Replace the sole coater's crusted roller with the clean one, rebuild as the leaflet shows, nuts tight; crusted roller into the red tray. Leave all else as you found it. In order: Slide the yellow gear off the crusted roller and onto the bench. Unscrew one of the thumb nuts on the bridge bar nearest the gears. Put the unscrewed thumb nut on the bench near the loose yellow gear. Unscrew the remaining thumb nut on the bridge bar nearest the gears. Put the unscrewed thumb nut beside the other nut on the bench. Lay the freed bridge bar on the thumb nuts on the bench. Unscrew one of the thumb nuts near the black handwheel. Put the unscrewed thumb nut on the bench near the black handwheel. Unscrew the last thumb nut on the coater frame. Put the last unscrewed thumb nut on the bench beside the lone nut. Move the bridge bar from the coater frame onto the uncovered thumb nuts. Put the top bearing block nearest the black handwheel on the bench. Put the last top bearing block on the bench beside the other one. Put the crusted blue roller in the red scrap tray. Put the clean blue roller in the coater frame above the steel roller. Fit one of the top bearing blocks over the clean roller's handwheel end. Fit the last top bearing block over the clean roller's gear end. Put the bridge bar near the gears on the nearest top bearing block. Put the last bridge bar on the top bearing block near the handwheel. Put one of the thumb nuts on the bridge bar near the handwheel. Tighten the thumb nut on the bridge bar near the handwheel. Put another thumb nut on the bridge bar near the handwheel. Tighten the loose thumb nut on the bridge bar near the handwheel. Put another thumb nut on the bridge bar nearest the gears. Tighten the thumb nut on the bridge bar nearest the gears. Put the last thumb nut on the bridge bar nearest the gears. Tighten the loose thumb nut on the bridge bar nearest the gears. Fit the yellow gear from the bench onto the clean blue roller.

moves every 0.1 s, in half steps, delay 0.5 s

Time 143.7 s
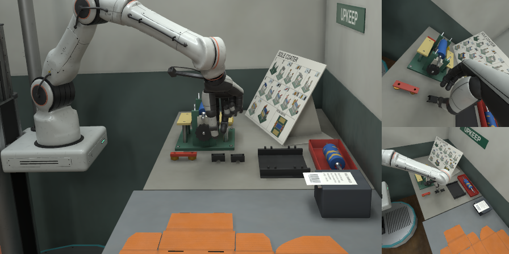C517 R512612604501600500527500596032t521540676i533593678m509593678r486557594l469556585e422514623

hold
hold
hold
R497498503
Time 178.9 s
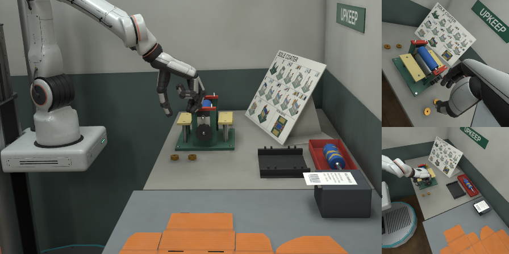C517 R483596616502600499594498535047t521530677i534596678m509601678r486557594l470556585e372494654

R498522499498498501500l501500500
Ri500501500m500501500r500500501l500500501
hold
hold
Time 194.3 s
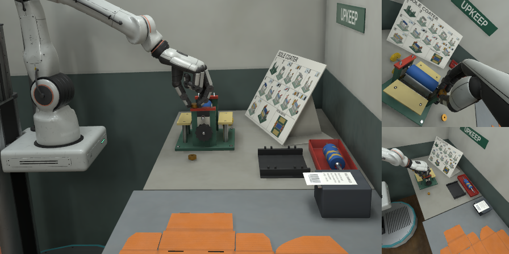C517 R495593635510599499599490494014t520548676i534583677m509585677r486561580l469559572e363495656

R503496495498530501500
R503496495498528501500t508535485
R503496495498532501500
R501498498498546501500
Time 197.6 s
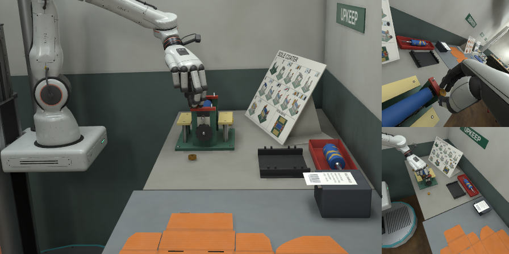C517 R496593635505599490542488410022t521544676i534587677m509588677r487561580l468559572e379494653

Rr500500503l500500502
Rl500500502
R498494499r500499502
R498484499l501499501
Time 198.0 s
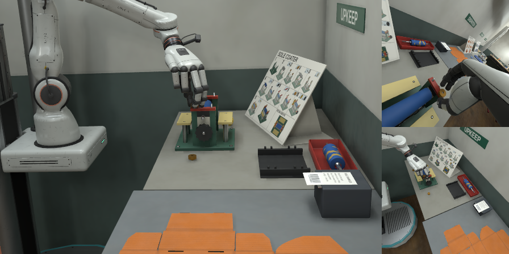C517 R496593635505599490542488410034t521538676i534594678m509593678r486557587l469557578e379494653

R498476494500494500500t500499500i499501500m500501500l501499501
R497476480501476504500
R492488463502458506500
R488508449502444506500
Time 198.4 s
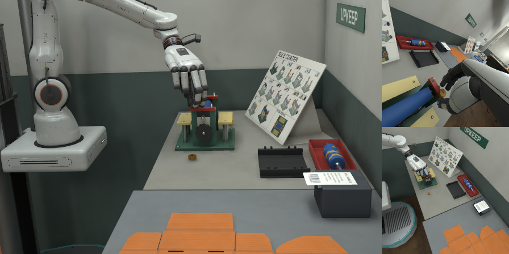C517 R496593635505599490542488410033t521539677i534594678m509593678r486558593l469556583e379494653

R490524449502438506500
R491524459501448504500
R494520471500462500500
R495520481500470500500
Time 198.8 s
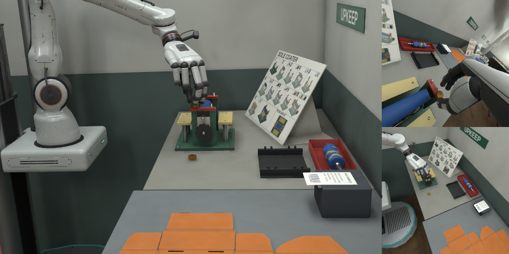C517 R495589633505599490549489413035t521538677i533595678m509594678r486557594l470555584e375494653

R495522481502472501500
R495520481502472501500
R495520481500470500500
R495520483500472500500
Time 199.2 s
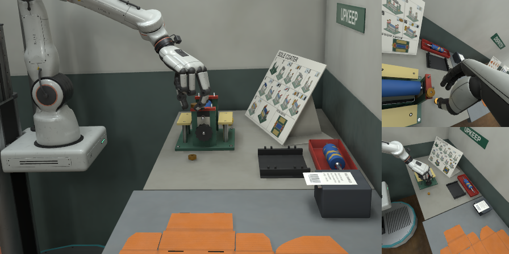C517 R494593624502600493581494441035t521538677i533595678m509594678r486557594l470555584e366494653

R497520482502476499500
R498518484502476501500
R496518486502476501500
R496520486502474501500
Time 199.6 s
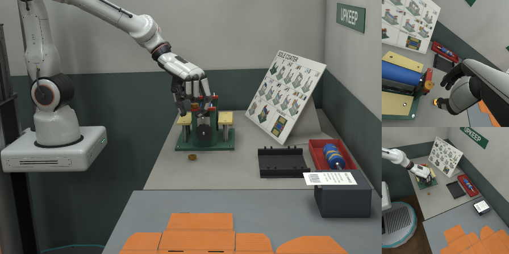C517 R493597620502600494592496461035t521538677i533595678m509594678r486557594l470555584e367494655

R496520486501474502500
R498524486501472502500
R498528486502466501500
R498530484502464501500
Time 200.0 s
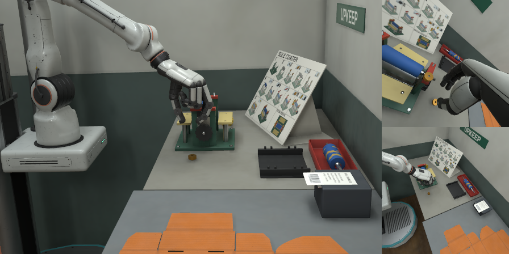C517 R492602616502600495598497480035t521538677i533595678m509594678r486557594l470555584e370494654

R496532485502464501500
R496534485502460501500
R498546484504446501500
R498552484504444501500
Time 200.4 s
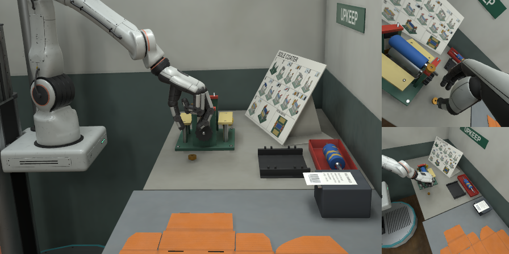C517 R492606613501600495600499500035t521538677i533595678m509594678r486557594l470555584e377494652

R497546490502462501500
R497530497502482501500
R498512501
R498502501500500500500
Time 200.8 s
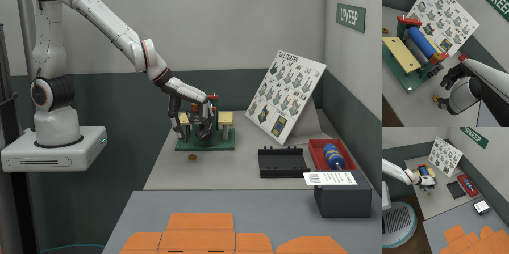C517 R491614610501600497596500529035t521538677i533595678m509594678r486557594l470555584e387495645

hold
hold
R500510500
R501520498498500501500
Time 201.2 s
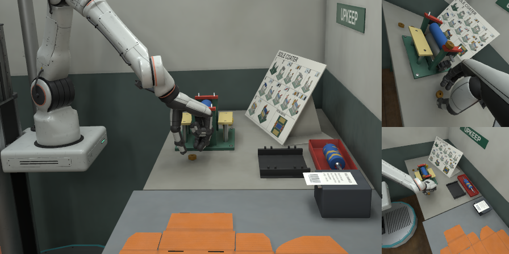C517 R491623608501600499583500556035t521538677i533595678m509594678r486557594l470555584e398499635

R499524498
R500520500
hold
R498502501
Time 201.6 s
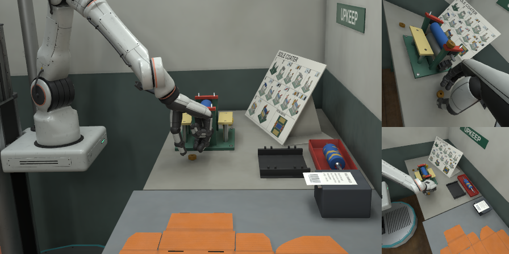C517 R491624608501600499583500556035t521538677i533595678m509594678r486557594l470555584e399499635

hold
Rt500507500i501494500m500494500
Rt500512500i500488500m500488500
Rt501504499i500498499m500498499r500500499
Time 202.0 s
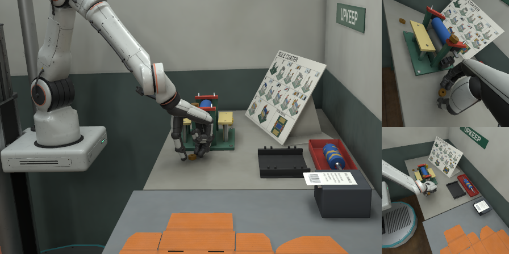C517 R492628608500600499583501556035t521538677i533595678m509594678r486557594l470555584e401500633

Rt501509498i499495499m499496498r500501497l500500498
Rt501513496i499494498m499494497r500500496l501500496
Rt501515496i499491498m499492498r500500496l501501496
Rt501509498i499494498m500496499r500500496l501501496
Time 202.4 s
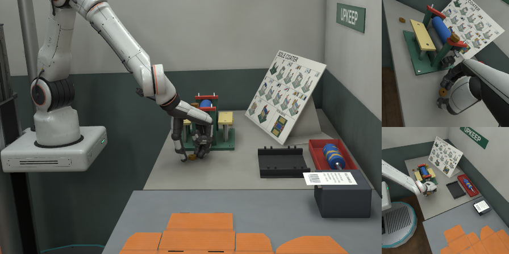C517 R492629608500600498583501556033t521539677i533594678m509593678r486557594l470555584e401500633

Rr499500496l501501496
Rr499500496
Rr500501496l500501497
Rt501510497r500501496l500501497
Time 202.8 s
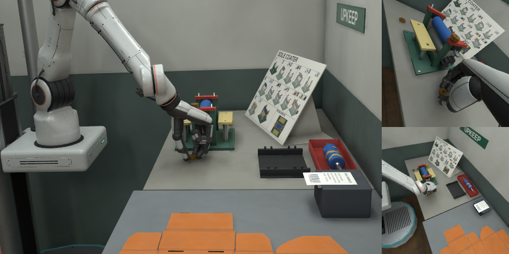C517 R492629608500600498583501556017t522548676i533587678m509586677r486557591l470555582e401500633

R499492502m500496499r500501496l500501497
R499478502t501511497l500501497
R499454502500494500500r499502498
R501426502500484500500i499494498m500495498l500501499
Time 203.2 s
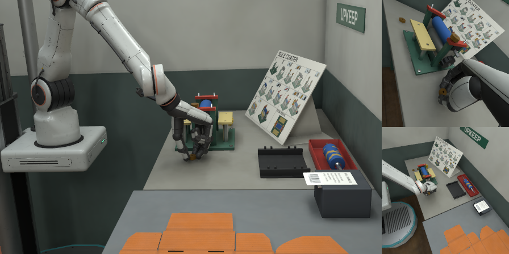C517 R492629608500600498583501556017t521548676i533587678m509585677r486557586l470557577e401500633

R503402503501474502500t501511497i499493498r499502499
R503388505501470502500t501513496m500494497r500502499
R506380509501470502500
R510380514502470501500i499492498
